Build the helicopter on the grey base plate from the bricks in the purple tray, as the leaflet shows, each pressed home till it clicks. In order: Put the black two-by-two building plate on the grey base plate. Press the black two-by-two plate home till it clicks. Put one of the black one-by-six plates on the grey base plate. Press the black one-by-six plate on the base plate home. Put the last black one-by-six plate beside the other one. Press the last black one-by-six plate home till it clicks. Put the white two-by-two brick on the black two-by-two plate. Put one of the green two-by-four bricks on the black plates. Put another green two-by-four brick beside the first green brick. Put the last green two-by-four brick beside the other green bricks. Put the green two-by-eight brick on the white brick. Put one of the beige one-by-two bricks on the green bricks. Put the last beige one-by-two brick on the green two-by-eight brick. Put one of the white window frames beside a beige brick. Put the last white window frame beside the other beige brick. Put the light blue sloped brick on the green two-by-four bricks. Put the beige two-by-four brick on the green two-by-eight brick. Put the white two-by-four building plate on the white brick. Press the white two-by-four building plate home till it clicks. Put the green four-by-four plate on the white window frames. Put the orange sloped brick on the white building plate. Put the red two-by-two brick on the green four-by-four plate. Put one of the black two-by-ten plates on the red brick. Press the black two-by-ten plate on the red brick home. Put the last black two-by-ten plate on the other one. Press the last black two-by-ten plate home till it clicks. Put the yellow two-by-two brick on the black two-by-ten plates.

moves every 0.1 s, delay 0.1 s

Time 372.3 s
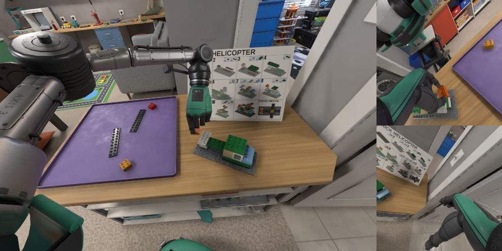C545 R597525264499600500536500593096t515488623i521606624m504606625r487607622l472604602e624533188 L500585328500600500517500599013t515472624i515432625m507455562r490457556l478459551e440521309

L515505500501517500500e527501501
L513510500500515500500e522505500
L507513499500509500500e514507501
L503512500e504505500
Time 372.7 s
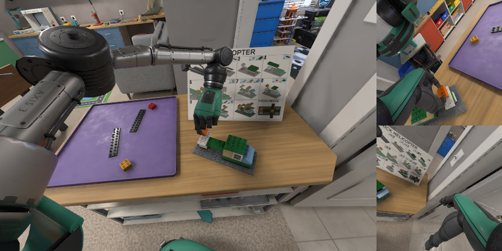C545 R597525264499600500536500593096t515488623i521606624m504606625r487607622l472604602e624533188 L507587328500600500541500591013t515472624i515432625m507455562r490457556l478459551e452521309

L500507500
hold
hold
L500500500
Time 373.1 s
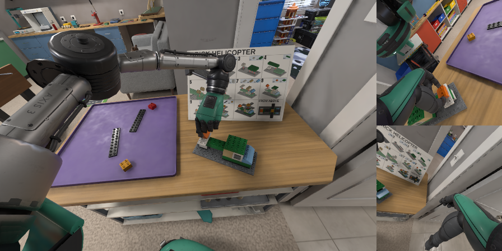C545 R597525264499600500536500593096t515488623i521606624m504606625r487607622l472604602e624533188 L508591328500600500543500590013t514472624i515432625m507455562r490457556l478459551e453523309

L500500500500501500500
L499502500
L499504500500501500500
L500504499500502500500
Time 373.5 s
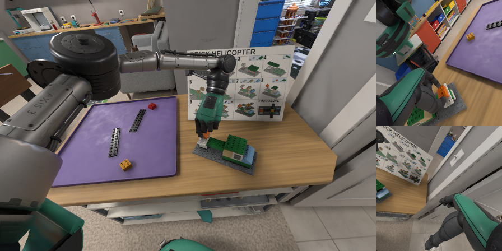C545 R597525264499600500536500593096t515488623i521606624m504606625r487607622l472604602e624533188 L508591328500600500544500590013t514472624i515432625m507455562r490457556l478459551e453523309

L500503498
L500503498
L500503499
L500503499
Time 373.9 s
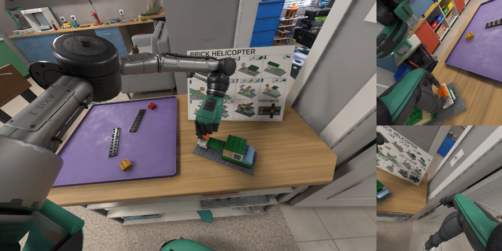C545 R597525264499600500536500593096t515488623i521606624m504606625r487607622l472604602e624533188 L508593327500600500546500589013t515472624i515432625m507455562r490457556l478459551e453524309

L500505500
L500506500
L500507500
L500508500
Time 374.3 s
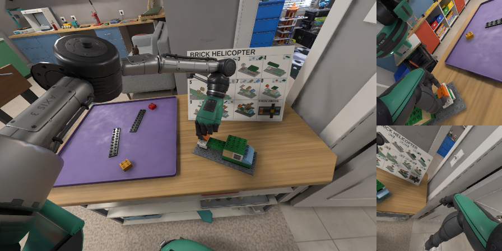C545 R597525264499600500536500593096t515488623i521606624m504606625r487607622l472604602e624533188 L508594328500600501546499589013t515472624i515432625m507455562r490457556l478459551e453524310

L500508500
L500508500
L500510500
L500511500
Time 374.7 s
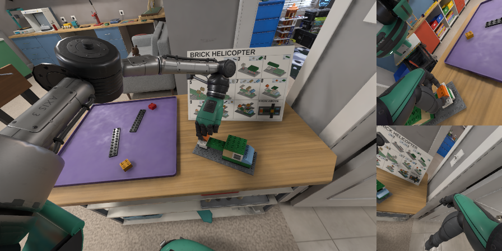C545 R597525264499600500536500593096t515488623i521606624m504606625r487607622l472604602e624533189 L508594328500600501546499589013t515472624i515432625m507455562r490457556l478459551e454525310

L500512500
L500512500
L500512500
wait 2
L500509500t502481495i503518495
L500507500t501500500i500501500
L500504500t500501500i500499500
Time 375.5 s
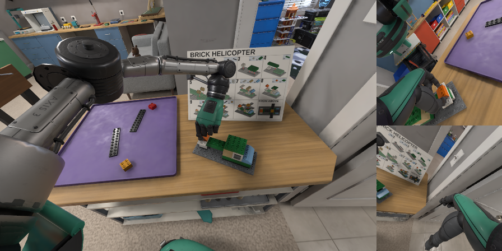C545 R597525264499600500536500593096t515488623i521606624m504606625r487607622l472604602e624533189 L508595328500600501546499589014t515473624i515432625m507455562r490457556l478459551e454525310

L500501500
Le500497499
L500500500t500501500i500499500
L500498500t500509500i500493500m500501503r500501502l500501501
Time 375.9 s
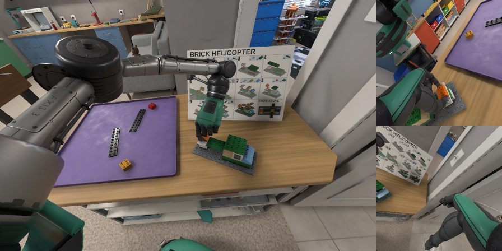C545 R597525264499600500536500593096t515488623i521606624m504606625r487607622l472604602e624533188 L508595327500600501546500589017t515475624i515430625m507455562r490457556l478459551e454524309

L500495500t500510500i501491500m500502507r500501503l500501503
L500488500t500507500i501493500m500501508r500502507l501503504
L499482501500499500500t500502500i500499500m500501507l501501506
L494481505500493500500t500499501i500503501m500500505r500501503l500500504
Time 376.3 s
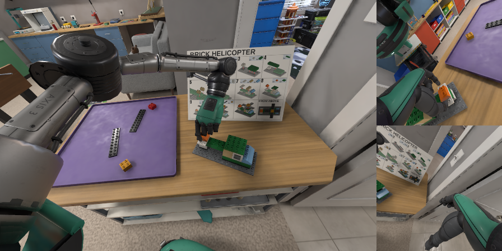C545 R597525264499600500536500593096t515488623i521606624m504606625r487607622l472604602e624533188 L508591327500600500546500589029t515483624i515422625m507457570r490459561l478461554e453524309

L489485510500486500500t500500501i500501501m500500504r500500504l500499504e487493500
L486491514499483500500r500500502l500500502e486497500
L486497515500482500500r500500502e485500500
L486500515500481500500r500500502l501500501e485502500
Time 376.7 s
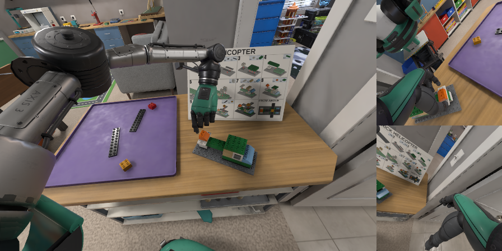C545 R597525264499600500536500593096t515488623i521606624m504606625r487607622l472604602e624533188 L503586333500600500523500597028t515483625i515423626m507457574r490460565l478461559e447521309

L486501514500481500500e483503499
L485502515500481500500e484502499
L485503515500481500500
L485503515500481500500
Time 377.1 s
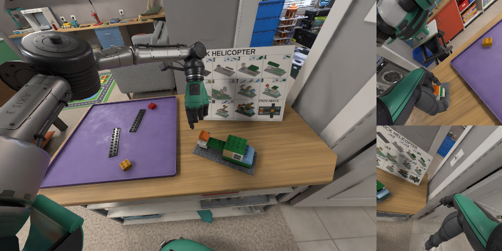C545 R597525264499600500536500593096t515488623i521606624m504606625r487607622l472604602e624533188 L497586338500600500499500600028t515483625i515423626m507457574r490460566l479461560e442522309

L486502514500481500500
L486502514500481500500
L485502514500482500500
L485503515501482500500
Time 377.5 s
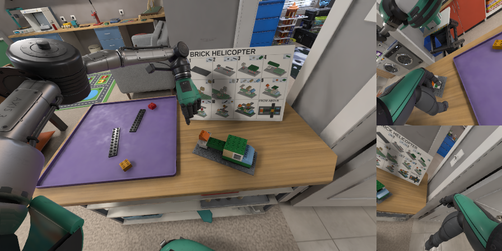C545 R597525264499600500536500593096t515488623i521606624m504606625r487607622l472604602e624533188 L491587345500600500470500596028t515483625i515423626m507457574r490460566l479461560e435524309

L486503515501481500500
L486503514500481500500
L486502514500481500500
L486502515500481500500
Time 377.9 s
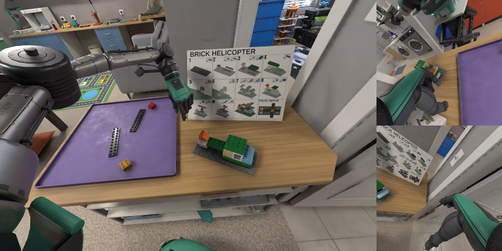C545 R597525264499600500536500593096t515488623i521606624m504606625r487607622l472604602e624533188 L485589351500600500445500584028t515483625i515423626m507457574r490460566l479461560e429525307

L485502515500482500500
L485503514501482500500
L486503514501481500500
L486503515500481500500
